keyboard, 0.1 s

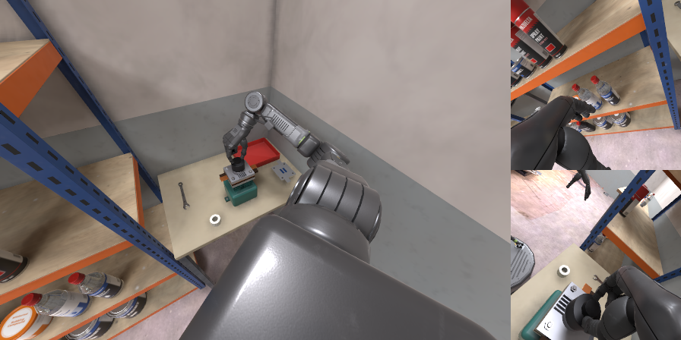R -73 471 494, 0 100 0, -83 0 -56, 15, tips 16 26 124, 15 67 125, 6 44 68, -10 40 60, -22 40 55. L -394 572 -70, 0 100 0, 80 0 -60, 96, tips 15 12 123, 21 -106 124, 4 -106 125, -13 -107 122, -28 -104 102. Base. Head -58 47. Camera 714, 0 74 68, 100 0 0

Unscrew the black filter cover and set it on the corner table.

R> r1 w1 e11 z3
